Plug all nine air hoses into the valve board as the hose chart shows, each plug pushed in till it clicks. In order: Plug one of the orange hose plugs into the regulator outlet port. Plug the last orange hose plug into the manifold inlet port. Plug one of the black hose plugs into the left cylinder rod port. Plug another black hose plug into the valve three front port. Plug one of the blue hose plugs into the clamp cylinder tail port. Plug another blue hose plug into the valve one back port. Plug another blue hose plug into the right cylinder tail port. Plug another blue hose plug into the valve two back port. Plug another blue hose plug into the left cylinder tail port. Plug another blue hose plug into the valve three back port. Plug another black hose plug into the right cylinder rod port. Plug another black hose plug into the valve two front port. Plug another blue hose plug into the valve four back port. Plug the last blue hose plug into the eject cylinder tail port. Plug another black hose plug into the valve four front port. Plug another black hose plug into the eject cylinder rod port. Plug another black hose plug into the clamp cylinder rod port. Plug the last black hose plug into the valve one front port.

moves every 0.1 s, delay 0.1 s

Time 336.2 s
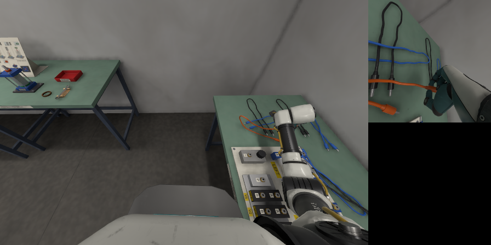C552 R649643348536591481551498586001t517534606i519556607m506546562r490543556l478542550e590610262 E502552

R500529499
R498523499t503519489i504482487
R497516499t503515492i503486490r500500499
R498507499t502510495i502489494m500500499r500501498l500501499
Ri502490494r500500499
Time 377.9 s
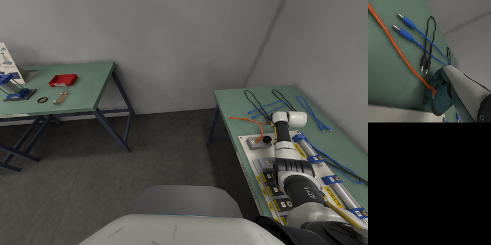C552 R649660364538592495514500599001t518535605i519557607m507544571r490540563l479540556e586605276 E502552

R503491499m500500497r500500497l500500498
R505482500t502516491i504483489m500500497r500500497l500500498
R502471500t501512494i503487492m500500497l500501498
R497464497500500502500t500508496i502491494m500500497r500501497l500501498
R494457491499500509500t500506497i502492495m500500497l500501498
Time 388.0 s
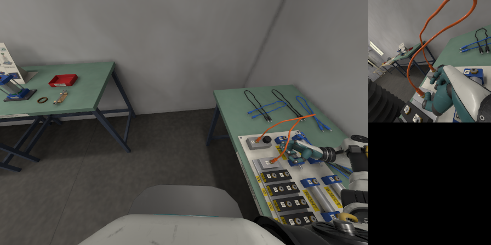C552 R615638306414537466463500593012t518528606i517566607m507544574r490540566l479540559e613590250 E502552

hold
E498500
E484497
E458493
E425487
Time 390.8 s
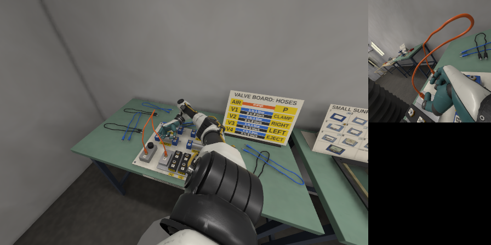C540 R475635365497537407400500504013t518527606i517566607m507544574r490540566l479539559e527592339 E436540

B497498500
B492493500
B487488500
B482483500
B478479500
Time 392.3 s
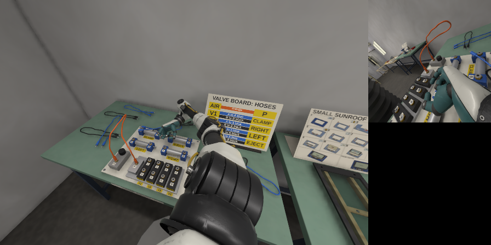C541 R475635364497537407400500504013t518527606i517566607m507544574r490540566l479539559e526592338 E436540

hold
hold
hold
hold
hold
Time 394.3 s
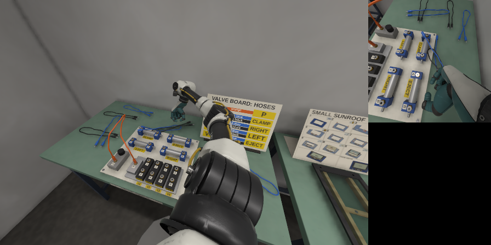C540 R493631401521582447425548545013t518527606i517566607m507544574r490540566l479539559e534578343 E436540

R520499538527508483500
R520501539528507484500
R520506539529505486500
R522512539530504488500
R523520537529501494500
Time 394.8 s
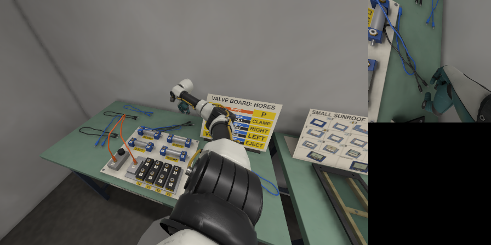C540 R504632425541590488445535576013t518527606i517566607m507544574r490540566l479539559e536580342 E436540

R522525533526498500500
R517529521519496505500
R511532509513494508500
R506528500507495507500
R503522495504497505500
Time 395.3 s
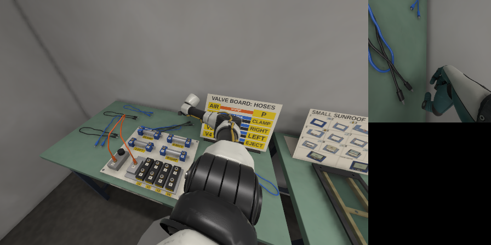C540 R512647439536591522441504580013t518527606i517566607m507544574r490540566l479539559e542585338 E436540

R501512495502498503500
hold
hold
hold
Rt498489501i498512500
Rt497483510i497521514
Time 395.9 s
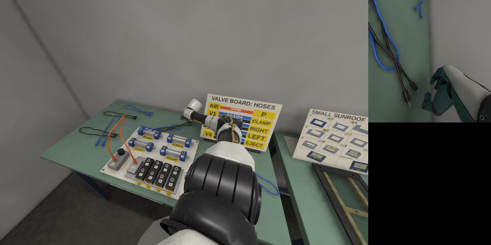C540 R513652439532591525439500579014t518527606i517567607m507544574r490540566l479539559e544587336 E436540

Rt498481516i498517516
Rt499487513
Ri501503503
hold
hold
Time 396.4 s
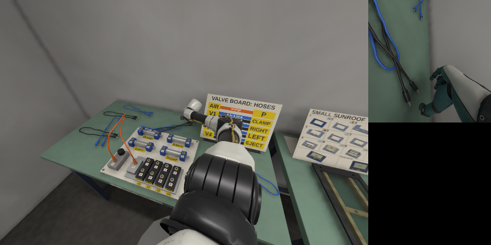C540 R513652439532591525439500579046t515505623i515588624m507544574r490540566l479539559e544587336 E436540

hold
R492502502501505500500
R484506506501509500500
R479509506500510500500
R485511502
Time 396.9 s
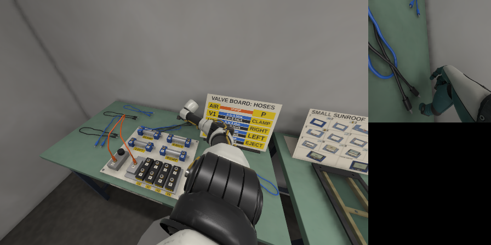C540 R508654441534591522446500584047t515505623i515589624m507544574r490540566l479539559e536594336 E436540

R493513498500502499500
R500511498
R501506498
R499502500
R498498503
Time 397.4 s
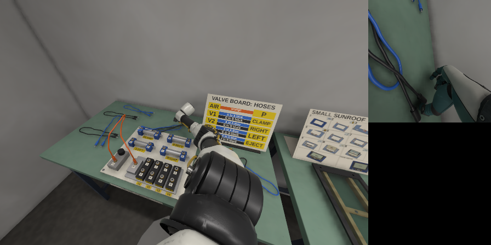C540 R506660442535591521449500586047t515505623i515589624m507544574r490540566l479539559e524599335 E436540

R496497505501500501500
R494497506502499501500
R493496506505498501500
R493494505508497502500
R494494504510496503500
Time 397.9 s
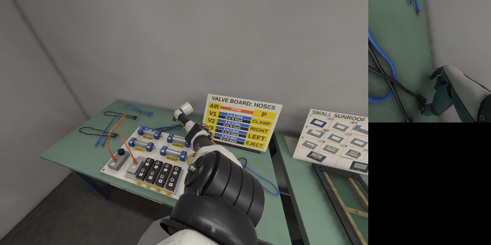C540 R503660446533591526447495585047t515504623i515589624m507544574r490540566l479539559e516598337 E436540

R494494503510495503500
R496496501507496502500
hold
hold
hold
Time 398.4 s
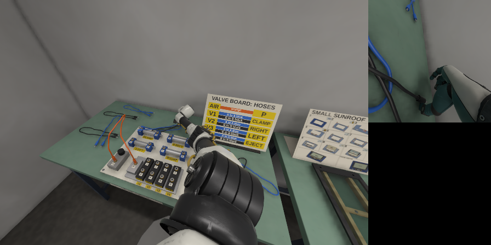C540 R501659449528588538443484580047t515504623i515589624m507544574r490540566l479539559e518600335 E436540

hold
hold
R500497496
hold
hold
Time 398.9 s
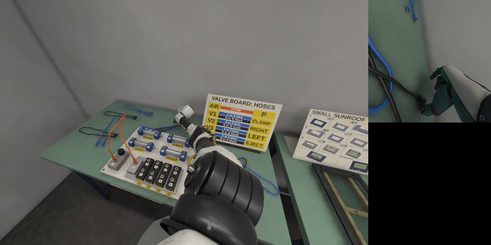C540 R501659449528588538443484580047t515504623i515589624m507544574r490540566l479539559e518600335 E436540

hold
R502500496499501500500t500501498i499497495
R503503494497501500500t501508492i501488484
R503505492496502499500t501511484i501489485
R502506491496502499500t502511487i501491491
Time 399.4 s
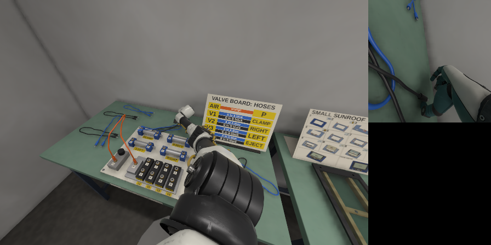C540 R502660448529589535444486581036t515510618i516579613m507544574r490540566l479539559e518600335 E436540

R502505492496502499500t501509492i501491498
R503503493496502499500t501509498i501495500
R503501493497501499500t500504499i500495500
R502499493498501499500i500497500
R503497494497501500500
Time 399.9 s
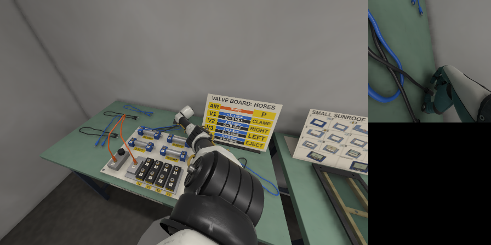C540 R503664445532591528446493584018t517523607i517569608m507544574r490540566l479539559e517600335 E436540

R503497494497502500500t500503500
R502497493497502499500t501504500i500499500
R502497492497501499500t501502499i501497499
R502496494497501500500t501508497i502490496m500500498r500500498l500500498
R503497495t500502499i500497499m499500500r499500500l501500500
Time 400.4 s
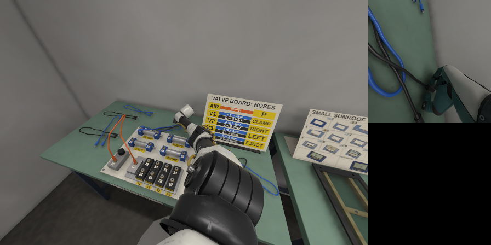C540 R505664443533592522448498585013t517526606i518565607m507544574r490540566l479539559e518600335 E436540

R501497496499501500500t500500501i499504501r500500501l500500501
Rm500500502l500500501
hold
hold
R499500496500489499500t500505500i500496500
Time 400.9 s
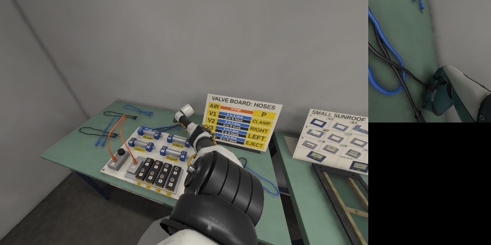C540 R505664442533592520449500586012t517528606i517567607m506544574r490540566l478539560e519599335 E436540

R498502496501479499500
R500500497501484500500i500495500
Ri500496501
Ri500496501
Rt500501500i500496500
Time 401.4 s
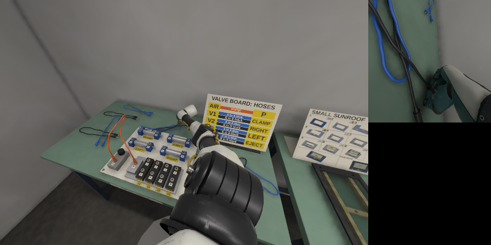C540 R504664443529592527432499574004t517533606i518561607m506544575r490540566l478539559e522598336 E436540

Rt500503500i500495500
Rt501502499i501497499m500500499r500500499
Rt502511494i502490494m500500497r500500497l500500498
Rt503519489i504483489l501500497
Rt502520487i504481487m500500497r500500497
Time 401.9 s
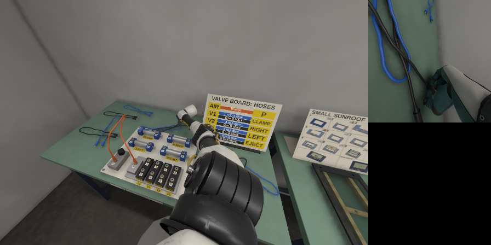C540 R504665442529592527433499574002t518535605i518558607m506544572r490540564l478539558e522598336 E436540

R500498497t502521487i504480487m500500497r500500497l501501497
R502492500499500499500m500500497r500500497
R504484502i504480487m500500497r500500497l500500498
R503476502t502519488i504481487m500500497r500500497l500500498
R500473497500501500500t501515492i503485491m500500497l500500498
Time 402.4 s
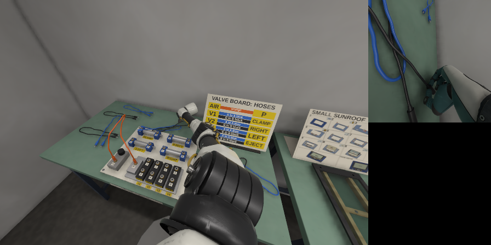C540 R505661444530592526432501574001t518535606i519558608m507544568r491540560l479540554e522597337 E436540

R494466491500504498500t500510495i502489494m500500497r500501497l500501498
R487460485499507495500t500509495i502490494m500500497l500501498
R480456480501512494500t501511494i503488493
R475456477504517495500t501513492i503486491m500501498r499501499l500501499
R473458473509521498500t502515491i502484489
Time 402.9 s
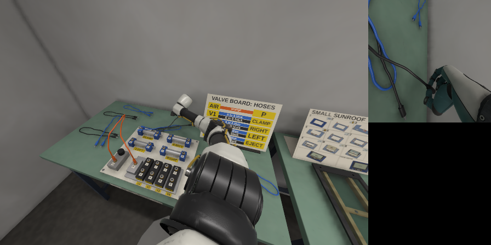C540 R499642438539589523443504582000t518535605i522558608m507544563r491541557l478541551e534592337 E436540

R472463470513522502500t503517490i500483488r499502499
R473471467515522506500t504519489i503481486
R475480467516520510500t504520488i505480486
R477486467516517513500
R478490466516516516500
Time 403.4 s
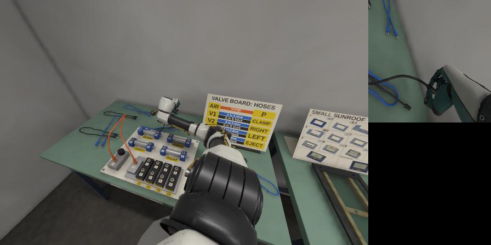C540 R485627422539587530479477595001t517536605i518558608m507545562r490543556l478542551e534598334 E436540

R478493466515514518500
R479495466515512520500
R480495467514511521500
R481496468512510522500
R481497468511508524500
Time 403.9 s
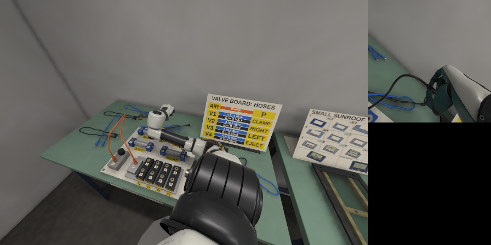C540 R473623405516586548514450586001t518536605i518558608m507545562r490543556l478542551e532611324 E436540

R482497468510507525500
R483497468508506526500
R484497470507505526500
R484498470505505526500
R483498470504504527500t503518490i505481487
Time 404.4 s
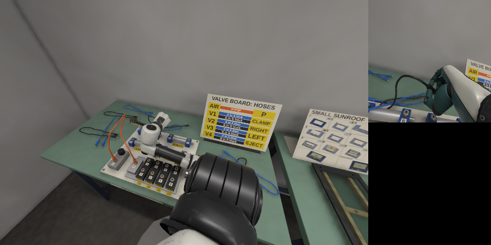C540 R463622389483578561548452574001t518536605i518558608m507545562r490543556l478542551e529622311 E436540

R483499471503503527500t502514493i503485490m500501499r500501499l500501499
R484501473502503527500t501509496i502489493
R483503473500503528500t501508497i502490494
R482507475499502528500
R481517481499502525500m500499501l500499501
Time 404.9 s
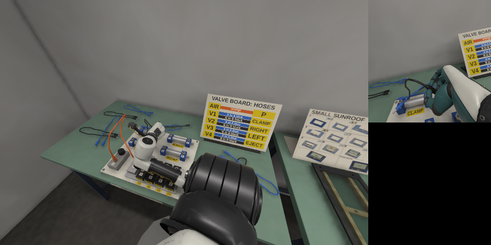C540 R453622375452559565570482569002t518535606i518558608m507546561r490543555l478543550e525631296 E436540

R480526488498502521500
R483530497499501513500t501510495i502489493r500500501
R488528504500500505500l501500500
R492524507500499500500t501509495i502490494
R496516507500499498500t501509496
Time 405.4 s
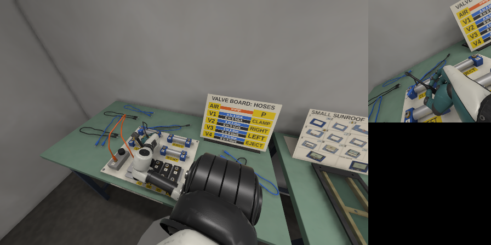C540 R445636372440546566574501567001t518535606i518558608m507545562r490543556l478542551e521635285 E436540

R498507504
R499501500
hold
hold
hold
hold
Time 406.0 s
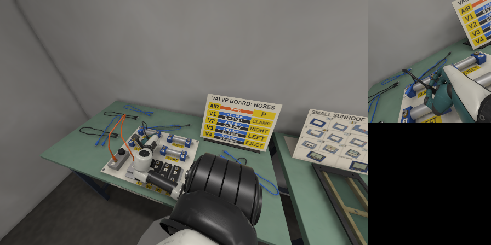C540 R444640374440547565574500568001t518535606i518558608m507545562r490543556l478542551e520634285 E436540

R499499500
R499499501
R499499501
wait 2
R498502503
R497507506
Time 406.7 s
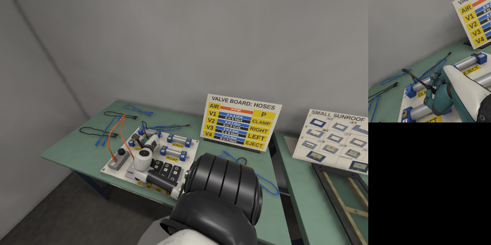C540 R444640374440547565574500568001t518535606i518558608m507545562r490543556l478542551e520634286 E436540

R497509504
R498508501
R500506498
R500504497
R500503497
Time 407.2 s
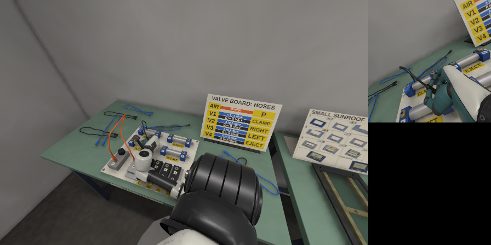C540 R443644376440547565574500568001t518535606i518558608m507545562r490543556l478542551e519634286 E436540

R500501497t501510495i502489493
R501500496t501509496i502490494
R501499496
Rt501511495i503488492
Rt500510496i502489493
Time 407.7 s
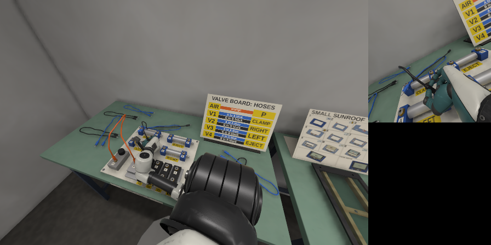C540 R444645375440547565574500568001t519535606i518558608m507545562r490543556l478542551e520634285 E436540

Rt500508496i502490493
hold
Rt501511495i503488492
Rt500508497i502490494
R500499498
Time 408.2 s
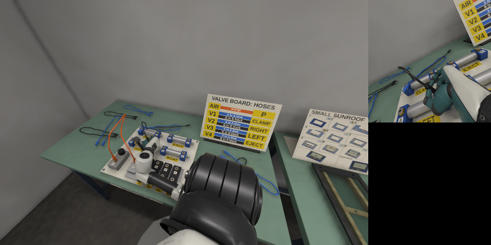C540 R444645375440547565574500568001t518535606i519558608m507545562r490543556l478542551e520635285 E436540

R502498497
R504497495i502490493
R505497494t501511495i503488491
R505498494t501513494i503486490
R505499494t502515492i504484488
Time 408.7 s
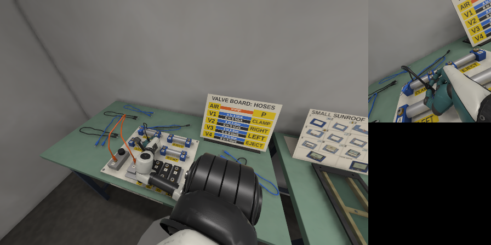C540 R445645373440547565574500568002t518535606i518558608m507545562r490543556l478542551e522635284 E436540

R505499494t502518490i504482486
R502499496t502520488i504480485
R499499499t502521487i505479484
R498499500
hold
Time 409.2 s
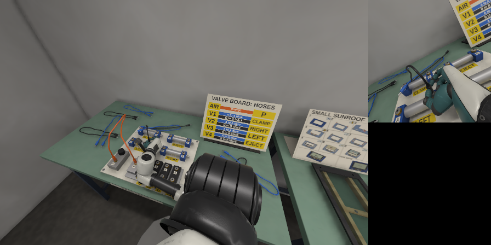C540 R446644372440547565574500568002t519535607i519558608m507545562r490543556l478542551e523635283 E436540

hold
R500499498
hold
R501500497
R501500496
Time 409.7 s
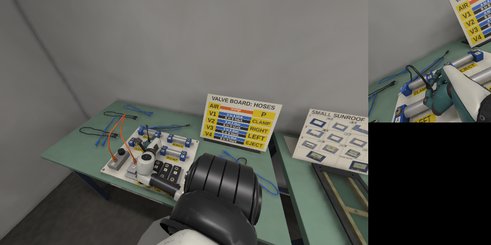C540 R446644372440547565574500568002t519535607i518558608m507545562r490543556l478542551e523635283 E436540

R498500497
R496500499
R496501501
R498501502
R501500501
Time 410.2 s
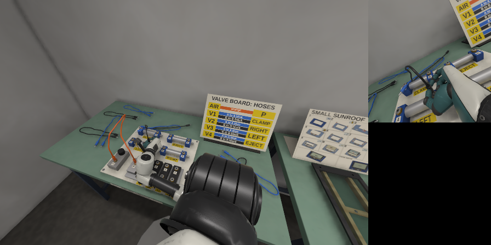C540 R446645372440547565574500568002t518535606i518558608m507545562r490543556l478542551e522635283 E436540

R503500499
R502501497
R500501496
R499501497
R498501498
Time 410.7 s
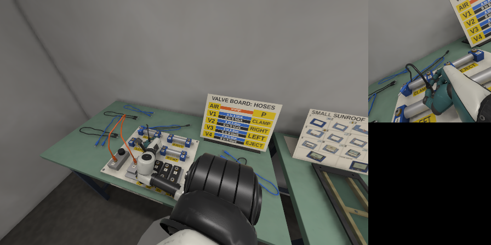C540 R446645373440547565574500568001t520535606i518558608m507545562r490543556l478542551e523635284 E436540

hold
hold
hold
R499496499
R500492499t500520488
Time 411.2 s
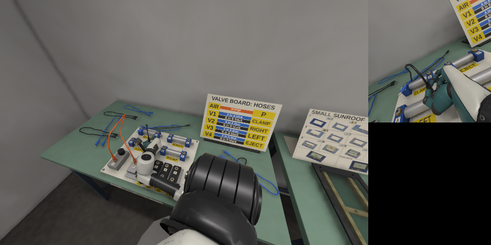C540 R446645373440547565574500568001t520535606i518558608m507545562r490543556l478542551e522635284 E436540

R500490499
R500492500t499516491i504482487r500500499
R499495500t498512494i503486490m500501499r500501499l500500499
Rt497508496i502489493
hold
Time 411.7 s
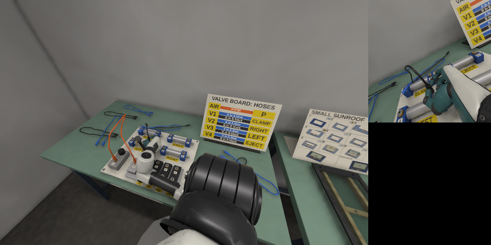C540 R446642373440547565574500568002t519535606i519558608m507545562r490544555l478542550e523634285 E436540

Rr500499500l500500501
hold
hold
R497500503
R495501506t501508497m500499501l501500500
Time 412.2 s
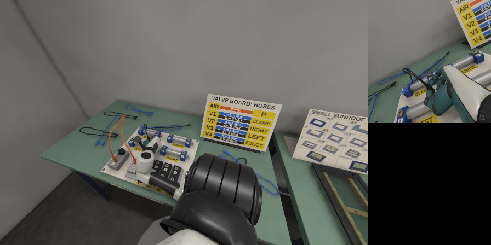C540 R446642373440547565574500568002t516535606i518558608m507546562r490543555l477542551e523634285 E436540

R495503504
R498505501
R500504498
R501503497
R501503496t501509496i503488492
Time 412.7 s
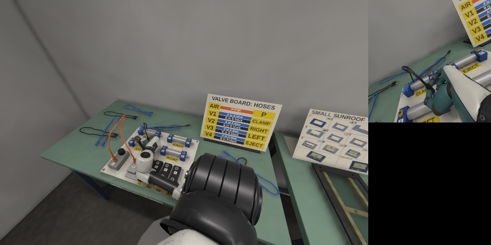C540 R445644375440547565574500568002t517535606i518558608m507545562r490543555l478542551e521634286 E436540

R501502496t501512494i503486490
R500502495t501514493i503485489
R501501495t501516492i501484488
R503502495t502518490i503481486
R504501496t502516492i504483488
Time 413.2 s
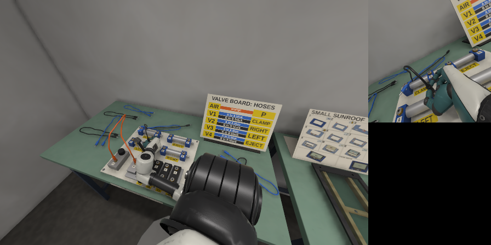C540 R445645373440547565574500568002t517535606i518558608m507545562r490543555l478542551e522635284 E436540

R502502497t502518491i504481486
R500503499t502520489i505480484
hold
hold
R500502498
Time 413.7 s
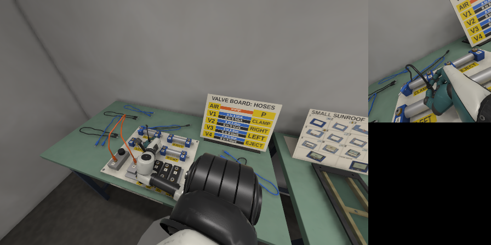C540 R446645373440547565574500568001t518535606i518558607m507545562r490543555l478542551e522635284 E436540

hold
R500502498499500499500
R499504498495500496500
R498506497492500493500
R498510497493500494500
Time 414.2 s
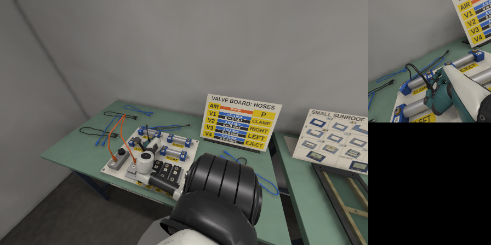C540 R446646373442551563574500568001t518535606i518558608m507545562r490543555l478542551e522635284 E436540

R499512497
R500514496
R500514496t502520488i505480486
R500513496
R500513496
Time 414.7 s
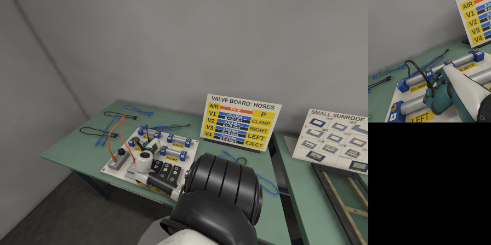C540 R445649373444555561573499568000t520537604i518559608m507545562r490543555l478542551e519635285 E436540

R501509496
R502510495
hold
R503511496
R503512497
R502512498
R501513497
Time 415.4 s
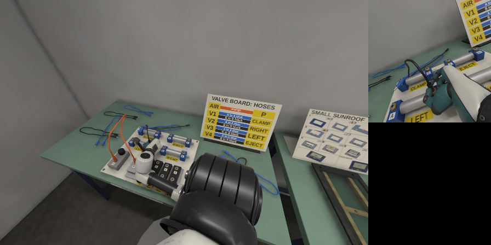C540 R445649373443555561573499568000t520537604i518559608m507545562r490543555l478542551e520635285 E436540

R501513497
hold
R502512496
R502508496
R502503496
R502502496
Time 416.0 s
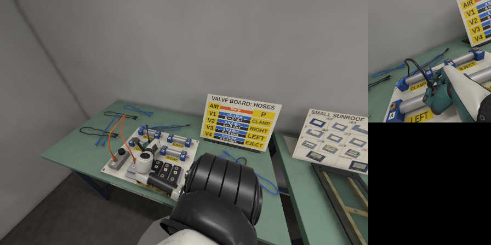C540 R445650373444555561573499568000t521538603i518559608m507545562r490543555l478542551e520635285 E436540

hold
hold
R501501498t500509496i502488494
R500499499t500500499i500499500
R500499499t500498500i500502500
